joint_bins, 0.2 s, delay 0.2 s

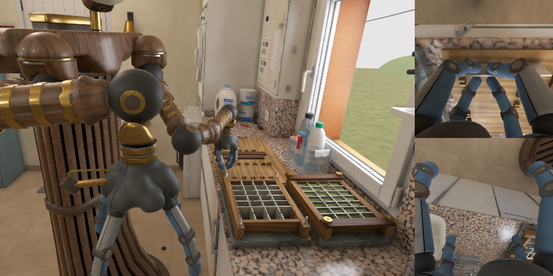R joints 74 95 -82 106 97 -96 -57, 616 -469 323, 0 0 -100, 0 100 0, 195, tips 0 -110 179, 109 0 179, 0 109 179, -109 0 179. L joints -40 70 106 135 -65 -93 -110, 416 414 66, 0 0 -100, -97 23 0, 22, tips 0 21 179, 21 0 179, 0 -21 179, -21 0 179. Torso joints 431. Base. Camera 895 -788 697, -41 84 -35, 89 45 4

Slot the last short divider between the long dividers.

128 128 128 128 128 128 128 255 128 128 128 128 128 128 128 128 128 128 128 128 128 128 128 128 128 128 128 26 128 126 128 125 128 129 128 130 128 131 128 128 128 128 128 128
